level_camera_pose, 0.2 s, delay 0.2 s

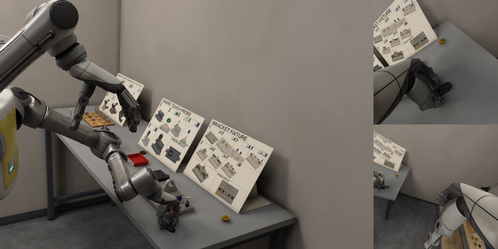R -163 274 815, 0 100 0, 98 0 22, 104, tips 9 -10 133, 25 112 135, 7 113 135, -11 113 131. L -12 799 1267, 0 100 0, -72 0 -70, 33, tips 14 -26 134, 26 -75 136, 7 -75 135, -11 -43 71. Base. Camera 815, 2 31 95, 100 -7 0
R459568454500600500598500522104t500500500i500500500m500500500r500500500 L497700567500600500428500430033t500500500i500500500m500500500r500500500 B500500500

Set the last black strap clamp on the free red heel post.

L497700567500600500428500430023t501494500i500506500m500505500
